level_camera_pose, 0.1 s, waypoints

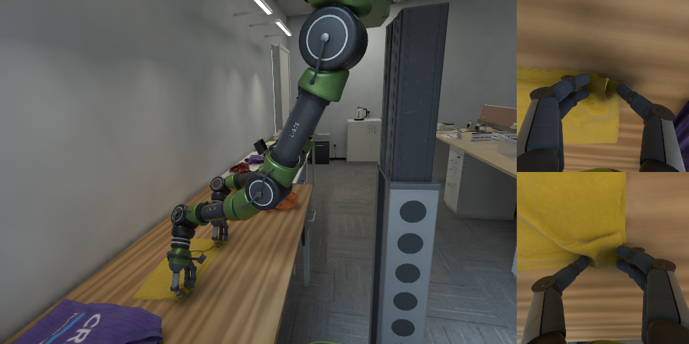R -204 612 1120, 0 100 0, 24 0 97, 38, tips 0 -28 145, 12 27 147, -12 27 147. L -281 609 808, 0 100 0, -24 0 -97, 38, tips 0 28 145, 12 -27 147, -12 -27 146. Base. Camera 1411, -2 27 96, 100 6 0
R449653530500600500524500597038t500500500i500500500m500500500 L430652452500600500476500403038t500500500i500500500m500500500 B500500500

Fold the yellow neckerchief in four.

R450653532501600500525500597039t500499500m500500499 L429652450500600500476500403039i500499500
